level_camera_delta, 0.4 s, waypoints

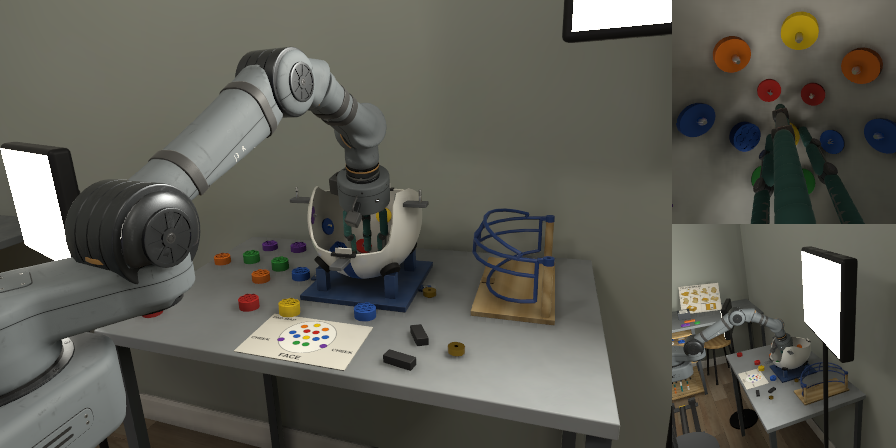R 42 374 1008, 2 94 34, 90 -17 40, 49. Base. Camera 437, -2 29 96, 100 7 0

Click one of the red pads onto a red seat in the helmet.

R499478494499500500513 B500500500
